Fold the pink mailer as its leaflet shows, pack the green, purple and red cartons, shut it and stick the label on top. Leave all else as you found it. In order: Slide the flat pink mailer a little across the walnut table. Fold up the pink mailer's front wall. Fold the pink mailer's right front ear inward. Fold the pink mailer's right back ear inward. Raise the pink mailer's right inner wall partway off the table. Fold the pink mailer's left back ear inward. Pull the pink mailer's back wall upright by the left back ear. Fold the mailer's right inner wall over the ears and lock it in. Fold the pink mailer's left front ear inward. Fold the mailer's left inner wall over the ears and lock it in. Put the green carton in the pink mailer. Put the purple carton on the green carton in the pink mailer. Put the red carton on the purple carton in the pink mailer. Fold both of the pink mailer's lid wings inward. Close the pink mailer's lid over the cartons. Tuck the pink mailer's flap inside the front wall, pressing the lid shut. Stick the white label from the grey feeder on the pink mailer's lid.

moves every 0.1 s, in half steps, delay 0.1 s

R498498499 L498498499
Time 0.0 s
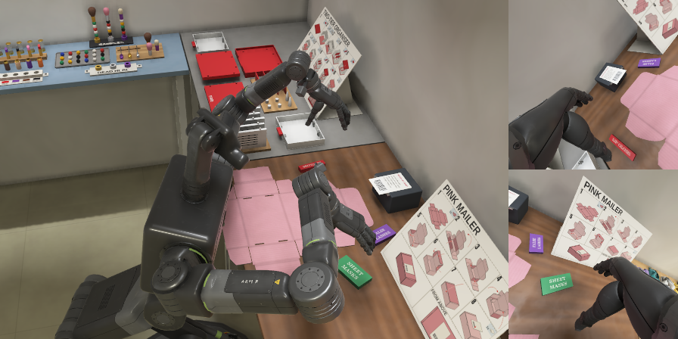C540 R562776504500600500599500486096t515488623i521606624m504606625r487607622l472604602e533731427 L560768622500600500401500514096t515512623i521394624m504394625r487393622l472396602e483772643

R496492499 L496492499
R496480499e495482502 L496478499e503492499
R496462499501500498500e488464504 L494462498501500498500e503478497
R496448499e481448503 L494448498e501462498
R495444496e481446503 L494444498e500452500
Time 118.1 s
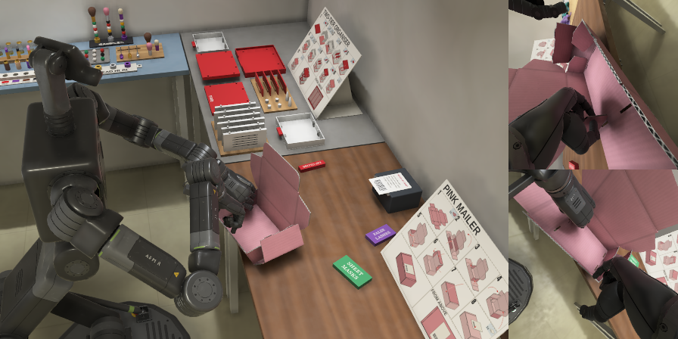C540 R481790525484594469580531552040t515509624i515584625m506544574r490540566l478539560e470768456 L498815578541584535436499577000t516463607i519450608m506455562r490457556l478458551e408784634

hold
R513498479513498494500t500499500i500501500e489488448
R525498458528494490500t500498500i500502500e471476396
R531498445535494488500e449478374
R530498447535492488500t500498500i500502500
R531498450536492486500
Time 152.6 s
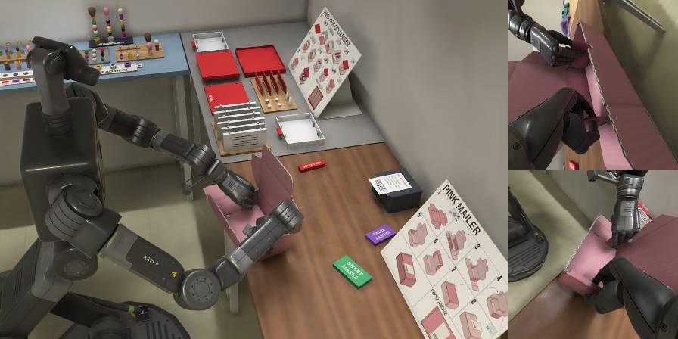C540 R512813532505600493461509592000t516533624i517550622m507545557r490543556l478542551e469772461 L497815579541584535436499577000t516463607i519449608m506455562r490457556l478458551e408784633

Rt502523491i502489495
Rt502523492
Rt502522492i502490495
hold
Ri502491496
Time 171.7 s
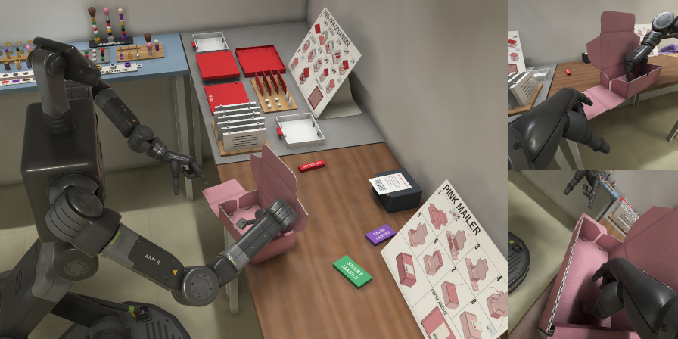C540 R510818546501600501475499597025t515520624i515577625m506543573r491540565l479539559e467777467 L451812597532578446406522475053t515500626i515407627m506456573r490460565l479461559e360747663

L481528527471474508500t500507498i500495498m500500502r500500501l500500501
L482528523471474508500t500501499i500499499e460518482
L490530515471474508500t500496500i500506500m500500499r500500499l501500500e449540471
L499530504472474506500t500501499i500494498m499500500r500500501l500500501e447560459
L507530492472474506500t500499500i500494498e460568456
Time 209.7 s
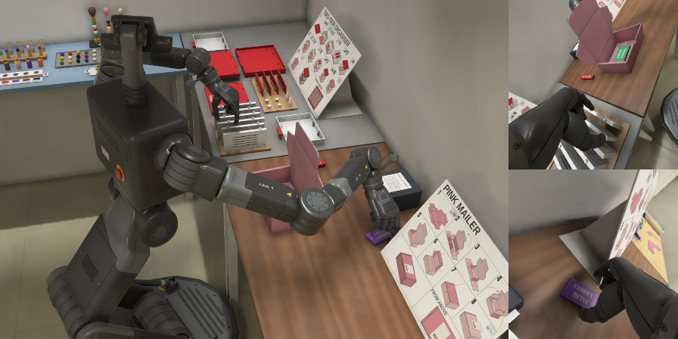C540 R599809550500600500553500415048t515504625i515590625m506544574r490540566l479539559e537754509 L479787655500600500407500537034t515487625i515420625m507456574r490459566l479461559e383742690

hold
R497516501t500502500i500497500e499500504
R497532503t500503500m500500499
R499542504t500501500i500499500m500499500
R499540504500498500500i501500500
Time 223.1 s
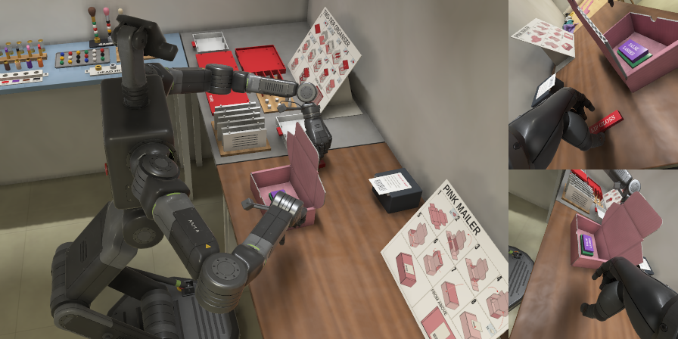C540 R524794529500600501522499598034t515513624i515581626m506544574r490541566l478539560e484735437 L553809632500600500463500593031t515485625i515422626m506456574r490460566l479461559e472755669

hold
hold
hold
L497498501
R497498503 Le501492503
hold
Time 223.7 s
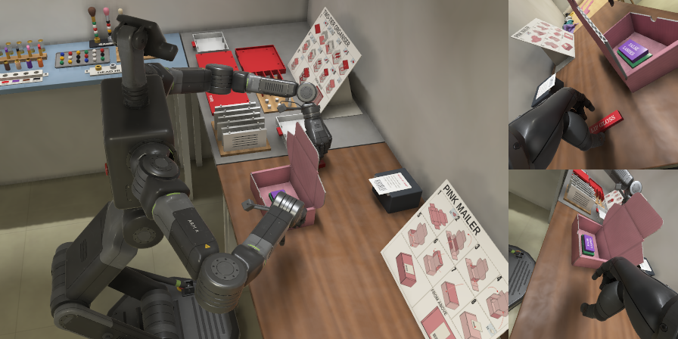C540 R524794529500600500521500598034t515513624i515581626m506544574r490541566l478539560e484735437 L553809632500600500463500593031t515485625i515422626m506456574r490460566l479461559e472755670

L499496502
R497498501
hold
L497506501t500499500i500502500
L497524501t501494499i501506499m501500499r500499499
L499538502t500498500i500502500m501500500r500499500
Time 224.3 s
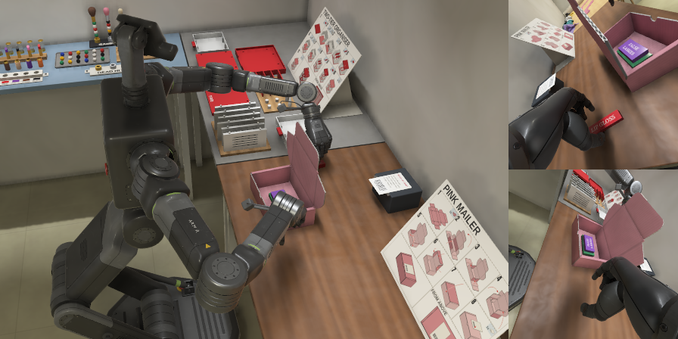C540 R524794529500600500521500598034t515513624i515581626m506544574r490541566l478539560e485735437 L553810632500600500463500593031t515485625i515422626m506456574r490460566l479461559e472755670

L499542502
L500530500t500496500i500504500
L498514499t500499500i500502500
Lt500498500i500503500
Lt500494499i500506499m500500499r500500499l500499499
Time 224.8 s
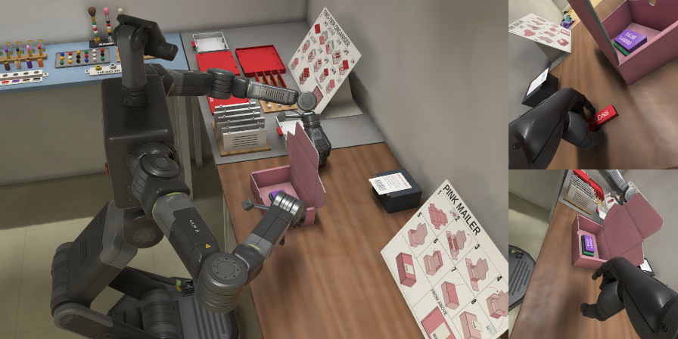C540 R524794529500600500521500598034t515513624i515581626m506544574r490541566l478539560e485735437 L553818632500600500463500593023t515480624i515427625m507456574r490459566l479461559e472758667

Lt500496500i500505500m499500500r500501500l500500501
L499498502t500496500i500504500l500500501
Lt500497501i500503501
Lt500497500i500504500m500500501
Lt500496500i500505500
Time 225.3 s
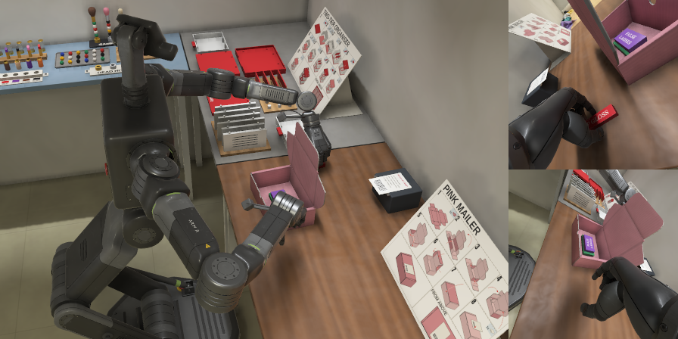C540 R524794529500600500521500598034t515513624i515581626m506544574r490541566l478539560e485735437 L553818632500600500463500593016t515475624i515432625m506456574r490460566l478461560e472758667

Lt500495500i500506500
Li500505500
Lt500501500
Lt500496499i501505499m500500499l500500499
Lt500491497i501508497m500500497r500499498l501499498
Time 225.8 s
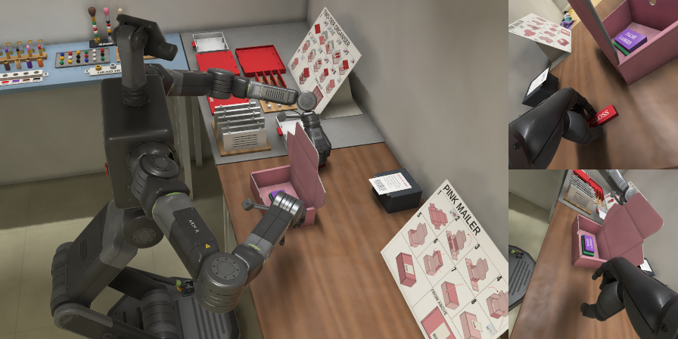C540 R524794529500600500521500598034t515513624i515581626m506544574r490541566l478539560e485735437 L553818632500600500463500593010t515472625i515437626m506456574r490460566l478461560e472758667

Lt501487496i502511496r500500497l501500497
Lm500500497l501499497
L497488501t501488497i501511497m500500497r500500497
L497472501m500500497r500500497l501500498
L497458501m500500497l500500498
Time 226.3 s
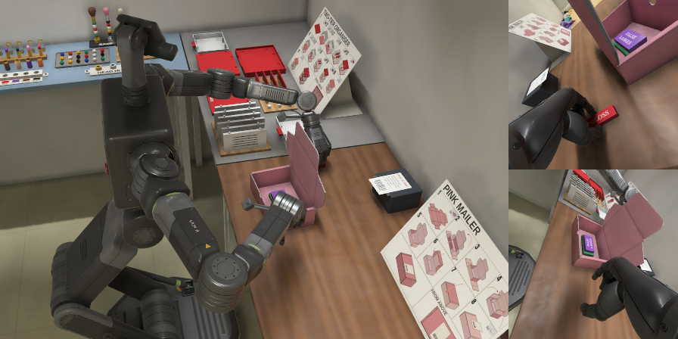C540 R524794529500600500521500598034t515513624i515581626m506544574r490541566l478539560e485735437 L553818632500600500463500593008t515470624i516438625m506456571r491460563l479460556e472758667

L498454499i502512496m500500497r500500497l500500498
L498464499
L498480499m500500497r499500497l500499498
hold
Lm500500497r500499498l500499498
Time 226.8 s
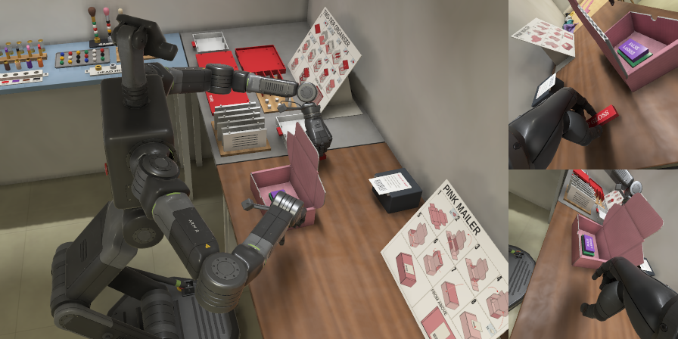C540 R524794529500600500521500598034t515513624i515581626m506544574r490541566l478539560e485735437 L553809632500600500463500593008t515470624i515439625m506456567r491460559l479460554e472755669

hold
L503490497500494500500
L514476493500480500500m500499499r499499499l500499499
L522464489500470500500
L524460488500466500500e503478508
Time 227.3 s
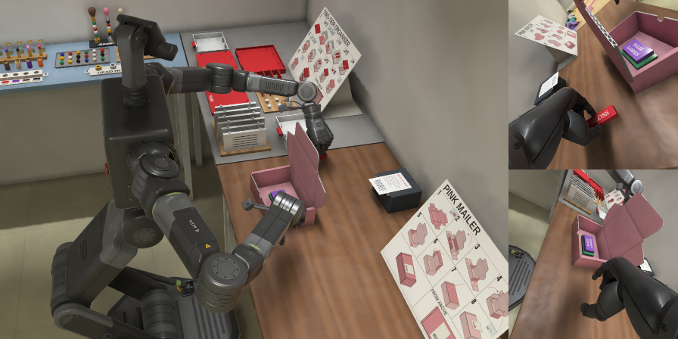C540 R524794529500600500521500598034t515513624i515581626m506544574r490541566l478539560e485735437 L555807631500600500457500590008t515470624i515439625m506456564r490459557l478459552e472754670

L522460487498466499500r500498499e503476508
L522462487500466500500
L524460488501466498500
L523462486501466498500
L522460487499466497500
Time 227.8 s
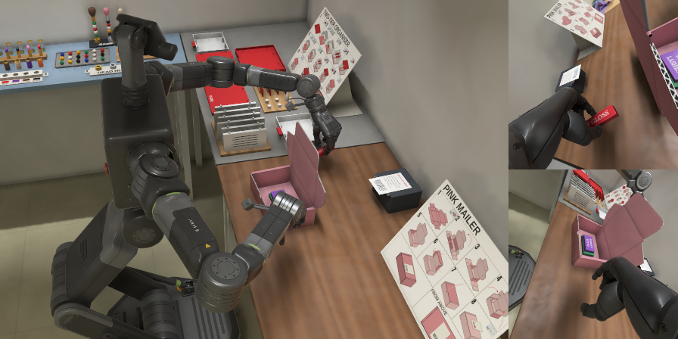C540 R524794529500600500521500598034t515513624i515581626m506544574r490541566l478539560e485735437 L561798628500600500432500573009t515470624i515439625m506455563r490457556l478458551e473749671

L522462487500466500500
L522460487500466500500
L522462487500466500500
L518468492500474500500
L508484497500488500500
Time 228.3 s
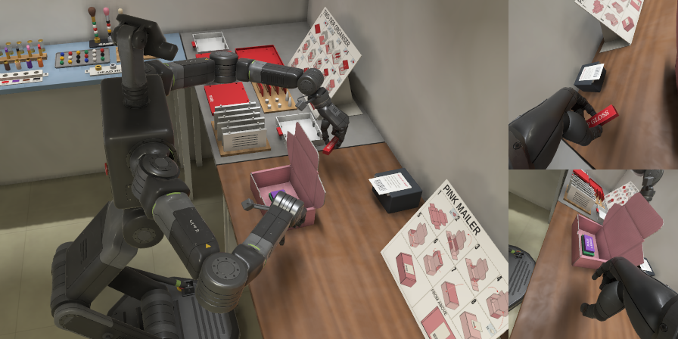C540 R524794529500600500521500598034t515513624i515581626m506544574r490541566l478539560e485735437 L568788625500600500413500549009t515470624i515439625m506455563r490457556l478458551e477743669

L500494500
hold
hold
hold
B499500500
B491501501
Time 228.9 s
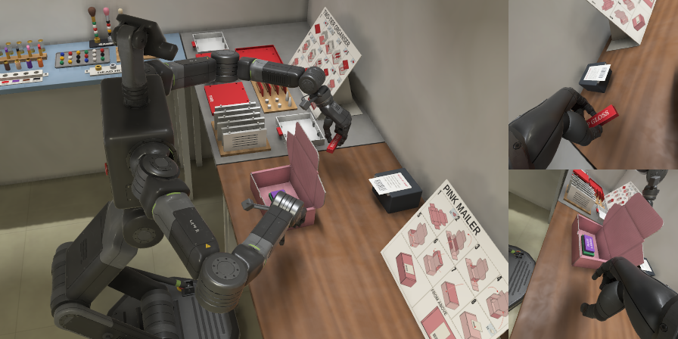C540 R524794529500600500521500598034t515513624i515581626m506544574r490541566l478539560e485735437 L569786624500600500410500544009t515470624i515439625m506455563r490457556l478458551e478742668

B477501503
B467502504
B468502504
B481502502
hold
